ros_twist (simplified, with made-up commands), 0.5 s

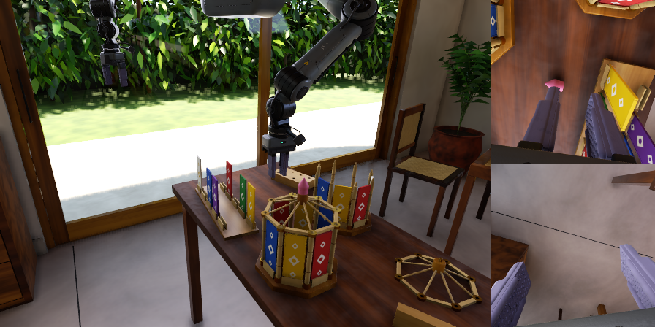R 311 -435 418, 0 0 -100, 0 100 0, 94. L 343 372 205, 0 0 -100, 84 -54 0, 29. Base. Camera 1157 772 600, -78 -50 -38, -54 84 1

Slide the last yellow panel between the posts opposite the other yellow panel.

right_twist: {linear: {x: 0.000, y: 0.000, z: 0.000}, angular: {x: 0.00, y: 0.00, z: 0.00}}
right_gripper: {position: 0.094}
left_twist: {linear: {x: 0.099, y: -0.117, z: -0.030}, angular: {x: 0.00, y: -0.01, z: -0.05}}
left_gripper: {position: 0.029}
cmd_vel: {linear: {x: 0.000, y: 0.000}, angular: {z: 0.000}}
